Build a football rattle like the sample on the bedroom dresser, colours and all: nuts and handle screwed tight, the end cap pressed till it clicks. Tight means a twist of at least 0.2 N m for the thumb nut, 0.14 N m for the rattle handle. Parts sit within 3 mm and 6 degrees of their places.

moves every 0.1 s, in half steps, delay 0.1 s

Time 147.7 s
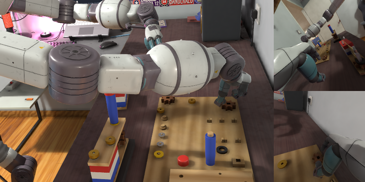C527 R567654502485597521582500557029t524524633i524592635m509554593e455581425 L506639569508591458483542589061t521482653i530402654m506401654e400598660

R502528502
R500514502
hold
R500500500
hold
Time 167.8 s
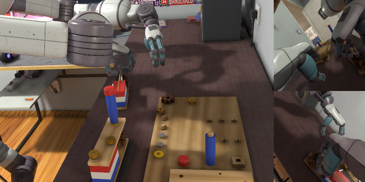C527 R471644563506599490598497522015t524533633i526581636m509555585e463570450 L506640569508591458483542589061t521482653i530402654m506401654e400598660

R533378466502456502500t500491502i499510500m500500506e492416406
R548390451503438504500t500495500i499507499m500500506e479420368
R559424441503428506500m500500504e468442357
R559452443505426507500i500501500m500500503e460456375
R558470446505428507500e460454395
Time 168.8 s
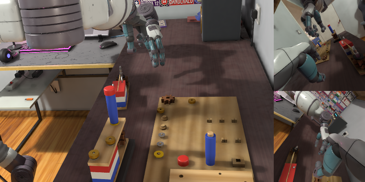C527 R493613543507600498538499593029t524524633i525592635m509554593e454544410 L506639569508591458483543589061t521482653i530402654m506401654e400598660

R546514462501448506500e497574492
R548524459501442504500e502610512
R553538454499436504500e505632532
R555550452499434506500e506620550
R549568457497438507500e510588561
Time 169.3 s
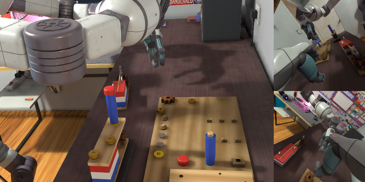C527 R504617533504600501489499599029t524524633i525592635m509554593e453564410 L506639569508591458483542589061t521482653i530402654m506401654e400598660

R542582462497446505500e515556564
R530590473496460503500e511540553
R521592482496472501500e507534543
R512590490496484499500e504534534
R507586493496490499500e498534525
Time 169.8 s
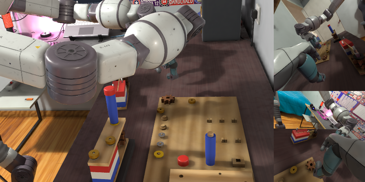C527 R514636524500600502450498587029t524524633i525592635m509554593e455580422 L506639569508591458483542589061t521482653i530402654m506401654e400598660

R501574496e497532517
R500558498e496524511
R500534500500500500500
hold
hold
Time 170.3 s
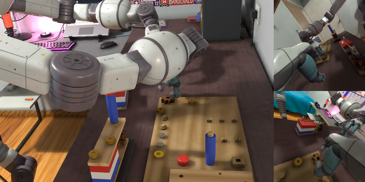C527 R515652523500600500446500584029t524524633i525592635m509554593e454587427 L506639569508591458483542589061t521482653i530402654m506401654e400598660

hold
hold
hold
Re508472497
Re515446495
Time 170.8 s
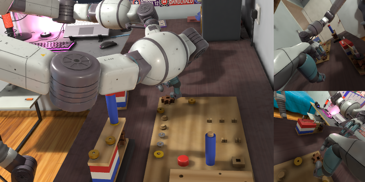C527 R515653523500600500446500584029t524524633i525592635m509554593e454587427 L506639569508591458483542589061t521482653i530402654m506401654e400598660

R500498500e517430495
Re516436499
Re515436504
R500500498e515436508
Re514436512
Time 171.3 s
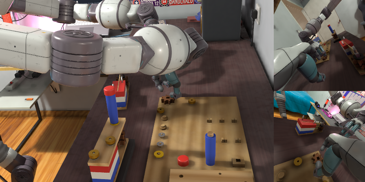C527 R515653524500600500446500584029t524524633i525592635m509554593e458572427 L506639569508591458483542589061t521482653i530402654m506401654e400598660

Re513438514
Re511438518
Re510440521
Re511442527
R500500500e509444529
